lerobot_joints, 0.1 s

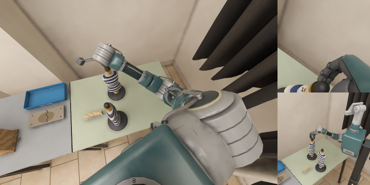R joints 28 22 -29 109 7 -94 47, 565 -128 330, 2 1 -100, 96 -28 2, 20, tips 14 29 124, 24 64 125, 6 65 125, -10 42 56, -22 41 51. Torso joints 912. Base. Head -34 63. Camera 105 -39 853, 37 -25 -89, -57 -82 0
{"j1.pos": 28.2, "j2.pos": 22.5, "j3.pos": -29.5, "j4.pos": 108.6, "j5.pos": 7.0, "j6.pos": -94.3, "j7.pos": 46.8, "grip.pos": 21, "thumb_x.pos": 13.5, "thumb_y.pos": 29.4, "thumb_z.pos": 123.9, "index_x.pos": 23.8, "index_y.pos": 64.4, "index_z.pos": 125.0, "middle_x.pos": 5.9, "middle_y.pos": 65.0, "middle_z.pos": 124.7, "ring_x.pos": -10.3, "ring_y.pos": 42.3, "ring_z.pos": 56.1, "little_x.pos": -21.7, "little_y.pos": 41.5, "little_z.pos": 51.1, "t1.pos": 911.8, "forward.pos": 0.0, "left.pos": 0.0, "turn_left.pos": 0.0, "pan.pos": -34.5, "tilt.pos": 63.1}

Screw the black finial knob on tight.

{"j1.pos": 28.9, "j2.pos": 20.1, "j3.pos": -30.1, "j4.pos": 107.3, "j5.pos": 2.2, "j6.pos": -98.4, "j7.pos": 51.6, "grip.pos": 6, "thumb_x.pos": 14.5, "thumb_y.pos": 32.4, "thumb_z.pos": 123.9, "index_x.pos": 23.8, "index_y.pos": 63.4, "index_z.pos": 125.0, "middle_x.pos": 5.9, "middle_y.pos": 64.0, "middle_z.pos": 124.7, "ring_x.pos": -10.3, "ring_y.pos": 41.3, "ring_z.pos": 56.1, "little_x.pos": -21.3, "little_y.pos": 41.3, "little_z.pos": 51.4, "t1.pos": 911.9, "forward.pos": 0.0, "left.pos": 0.0, "turn_left.pos": 0.0, "pan.pos": -34.4, "tilt.pos": 63.1}
